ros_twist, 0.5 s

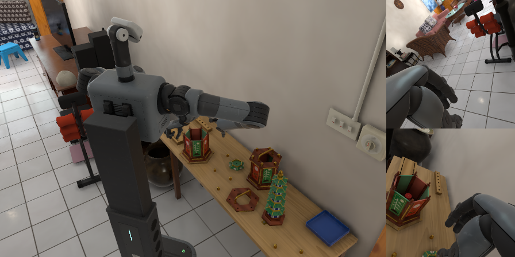R 430 -296 306, 1 0 -100, 94 35 1, 38, tips 17 20 123, 26 74 125, 6 74 124, -13 40 67. L 356 -32 274, -1 8 -100, 9 -99 -9, 20, tips 17 -28 124, 25 -65 125, 6 -65 124, -13 -40 67. Base. Camera -902 -640 1345, 75 29 -59, 33 -94 -4

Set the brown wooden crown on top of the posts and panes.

right_twist: {linear: {x: -0.002, y: -0.003, z: -0.001}, angular: {x: 0.00, y: 0.00, z: 0.00}}
right_gripper: {position: 0.038}
right_thumb: {thumb_x: 0.000, thumb_y: 0.000, thumb_z: 0.000}
right_index: {index_x: 0.000, index_y: 0.000, index_z: 0.000}
right_middle: {middle_x: 0.000, middle_y: 0.000, middle_z: 0.000}
right_ring: {ring_x: 0.000, ring_y: 0.000, ring_z: 0.000}
left_twist: {linear: {x: 0.000, y: -0.001, z: 0.000}, angular: {x: 0.00, y: 0.00, z: -0.02}}
left_gripper: {position: 0.020}
left_thumb: {thumb_x: 0.000, thumb_y: 0.000, thumb_z: 0.000}
left_index: {index_x: 0.000, index_y: 0.000, index_z: 0.000}
left_middle: {middle_x: 0.000, middle_y: 0.000, middle_z: 0.000}
left_ring: {ring_x: 0.000, ring_y: 0.000, ring_z: 0.000}
cmd_vel: {linear: {x: 0.002, y: 0.000}, angular: {z: -0.336}}
